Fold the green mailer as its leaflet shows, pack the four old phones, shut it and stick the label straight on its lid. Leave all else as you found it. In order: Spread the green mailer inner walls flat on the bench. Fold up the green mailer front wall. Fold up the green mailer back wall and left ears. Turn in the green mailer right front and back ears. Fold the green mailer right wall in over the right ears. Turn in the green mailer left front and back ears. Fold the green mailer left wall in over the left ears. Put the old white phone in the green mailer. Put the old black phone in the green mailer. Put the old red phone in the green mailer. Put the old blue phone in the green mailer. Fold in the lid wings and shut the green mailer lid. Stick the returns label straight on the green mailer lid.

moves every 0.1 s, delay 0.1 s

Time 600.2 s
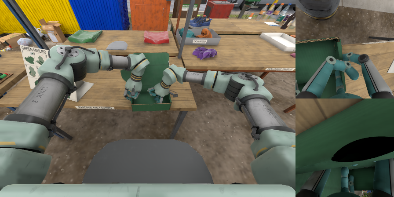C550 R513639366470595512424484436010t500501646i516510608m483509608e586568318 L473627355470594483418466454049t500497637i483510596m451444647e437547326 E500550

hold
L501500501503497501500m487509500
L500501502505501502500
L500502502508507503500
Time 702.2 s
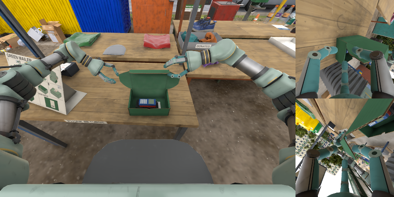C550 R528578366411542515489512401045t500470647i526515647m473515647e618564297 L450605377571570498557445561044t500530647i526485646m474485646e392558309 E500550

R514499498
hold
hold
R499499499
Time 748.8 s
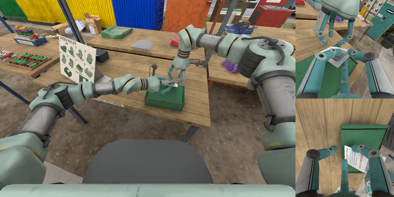C550 R546607380500600500432500427042t500471646i525514647m474515647e583541319 L531602361590529532542425450018t500517647i515492647m486492647e413578316 E500550

hold
hold
L499498497m499500500
hold
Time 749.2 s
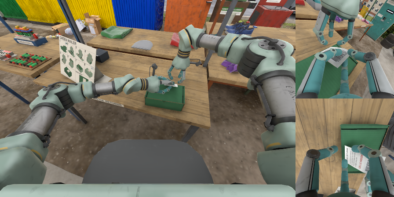C550 R546607380500600500432500427042t500471646i525514647m474515647e583541319 L531602361590529532542425450018t500517647i515492647m486491647e413578316 E500550

hold
hold
hold
hold
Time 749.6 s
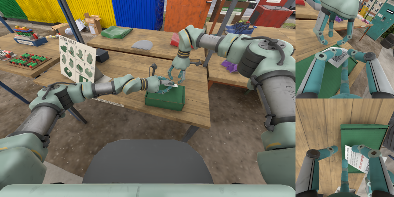C550 R546607380500600500432500427042t500471646i525514647m474515647e583541319 L531601361590529532542425450018t500517647i515492647m485491647e413578315 E500550

R498501497 L500504498
R496503495 L500509498498500501500m500501500
R495505494 L500513497497500501500
R495506494 L500513497495500501500
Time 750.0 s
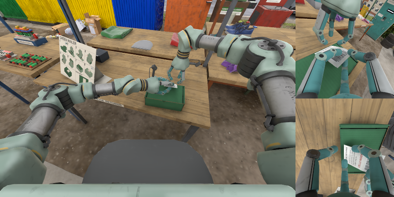C550 R545608379500600500432500427042t500471646i525514647m474515647e583541319 L531604361590530532543424451018t500517647i515492647m485492647e413579315 E500550

R494506495 L500512497493500501500
R494506494 L500510498491500502500
R494505495 L500508498490500503500m501500500
R494505494 L500506497489500503500
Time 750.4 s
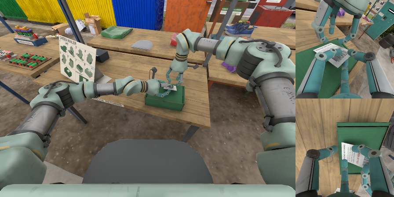C550 R543611377500600500432500427042t500471646i525514647m474515647e583543320 L531609360589535529544420459018t500517647i515492647m485492647e414575317 E500550

R494505494 L500504496489500503500
R494505494 L500502497489500503500
R495506495 L500502498490499503500e509478507
R495506495 L500501497490499502500m500499500
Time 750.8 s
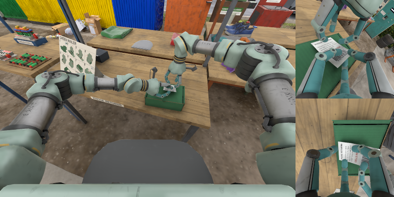C550 R541613376500600500432500427042t500471646i525514647m474515647e583544320 L531611360588541524547417468018t500517647i515492647m486492647e416567320 E500550

R495506495 L500503495489500502500
R495505495 L500503494489501502500
R496505495 L500504495491501502500
R497505496 L500505496493500502500
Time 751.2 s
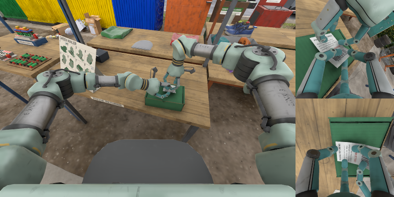C550 R539616375500600500432500427042t500471646i525514647m474515647e583546320 L531613360587546518549415479018t500517647i515492647m486491647e418566320 E500550

R497505496 L501506497495500501500
R497505496 L501505498496500501500
R498506497 Lm499500500
R499506498 L500500498
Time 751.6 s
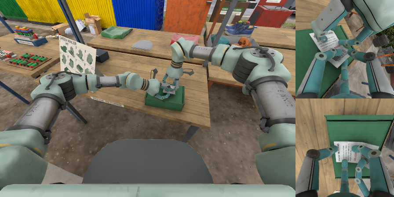C550 R538618374500600500432500427042t500471646i525514647m474515647e583547320 L531615359586549515551415485018t500517647i515492647m486491647e418569320 E500550

R500505498 L500499498m499501500
R500504498
R500504498
R500504499
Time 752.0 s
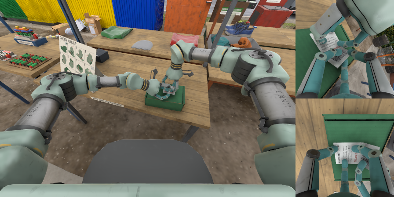C550 R538620374500600500432500427042t500471646i525514646m475515647e583548320 L531616359586549515551415485019t500517647i515492647m485490647e419569320 E500550

hold
Rt500499501
hold
hold
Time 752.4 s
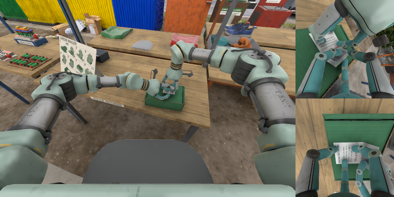C550 R538620374500600501432501427041t500472646i525514647m475515646e583549320 L531615359586549515551415485018t500517647i515492647m485492647e419569320 E500550

hold
R500504498t500498501 L500499499
L500499500m501500500
hold
Rt500498501m500499501
L500499499
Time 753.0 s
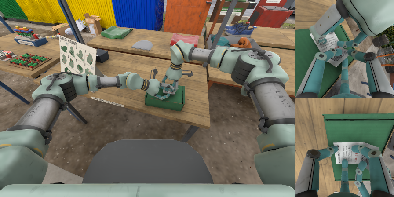C550 R538620374500600501432501427041t500472646i525514647m475515646e583549321 L531615360586549515551415485018t500517647i515492647m485492647e419570320 E500550

Rt500497501
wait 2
Rt500498501 L500499498
L500499497
Rm499500500 L499499496
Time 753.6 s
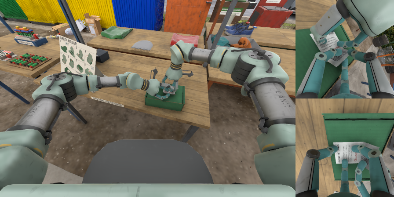C550 R538620374500600501432501427041t500471646i525514647m476514647e583549321 L531616360586549515551415485018t500517647i515492647m485492647e419570320 E500550

L499499496
L499499495
hold
Rm498500501 L500498495
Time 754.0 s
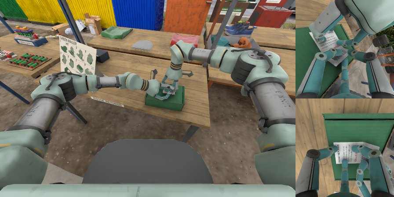C550 R538620374500600501432501427041t500471646i525514647m475514646e583549321 L530616359586549515551415485018t500517647i515492647m485492647e418569320 E500550

Rt500497502 L500498496
hold
hold
Rt500497501
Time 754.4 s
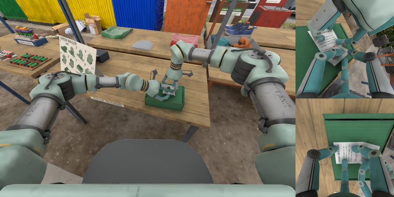C550 R538620375500600501432501427041t500472647i525514647m475514647e583549321 L530615358586549515551415485018t500517647i515492647m485492647e418568320 E500550

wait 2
L500499497
L499499496
L499499495
Rt500496501
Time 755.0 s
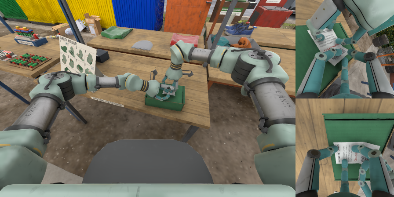C550 R538620374500600501432501427041t500471647i525514647m475514647e583549321 L530616357586549515551415485018t500517647i515492647m485492647e418568320 E500550

L500499496
L500499495
Rm498501500 L499499494
L499499494
